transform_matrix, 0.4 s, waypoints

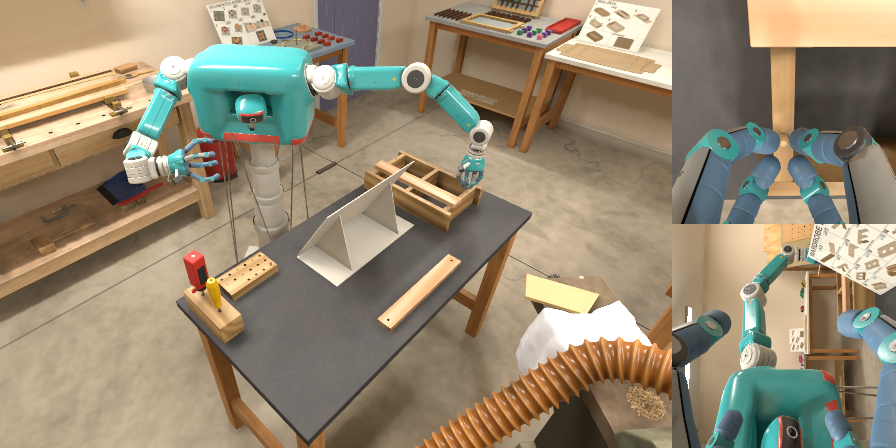R 445 -11 347, -41 91 1, -65 -29 -70, 92, tips 0 -53 123, 53 0 123, 0 53 123, -53 0 123. L 137 825 122, 0 -1 -100, 14 -99 1, 14, tips 0 14 122, 13 0 122, 0 -13 123, -13 0 122. Base. Camera 1493 502 1033, -75 -10 -65, -13 99 1
right matrix: 0.636 -0.653 -0.411 0.445 0.294 -0.288 0.911 -0.011 -0.713 -0.701 0.009 0.347; gripper: 0.092; thumb: 0.000 -0.053 0.123; index: 0.053 0.000 0.123; middle: 0.000 0.053 0.123; ring: -0.053 0.000 0.123
left matrix: 0.990 0.142 0.001 0.137 0.142 -0.990 -0.008 0.825 0.000 0.008 -1.000 0.122; gripper: 0.014; thumb: 0.000 0.014 0.122; index: 0.013 0.000 0.122; middle: 0.000 -0.013 0.123; ring: -0.013 0.000 0.122
base: 0.000 0.000 0.000

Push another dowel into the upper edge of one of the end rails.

right matrix: 0.637 -0.652 -0.412 0.445 0.294 -0.290 0.911 -0.011 -0.713 -0.701 0.007 0.346; index: 0.054 0.000 0.123; ring: -0.054 0.000 0.123
left matrix: 0.990 0.142 0.001 0.191 0.142 -0.990 -0.001 0.783 0.001 0.001 -1.000 0.128; gripper: 0.020; thumb: 0.000 0.017 0.123; index: 0.017 0.000 0.123; middle: 0.000 -0.017 0.123; ring: -0.017 0.000 0.123
